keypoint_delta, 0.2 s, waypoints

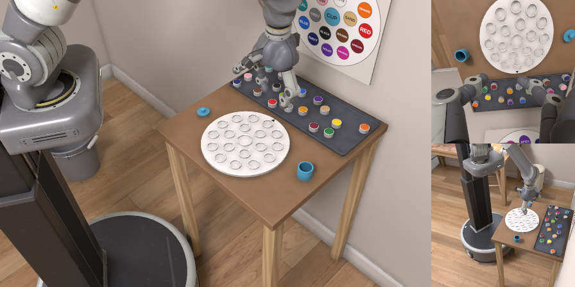R 107 694 838, -1 100 1, -55 -2 84, 54, tips 0 -40 176, 30 125 157, 0 38 178, -30 125 157. Base. Camera 1687, -5 72 69, 100 7 0

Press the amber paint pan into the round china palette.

R510510510496500504504500496t500503499i500499501m500496499r500499501 B500500499
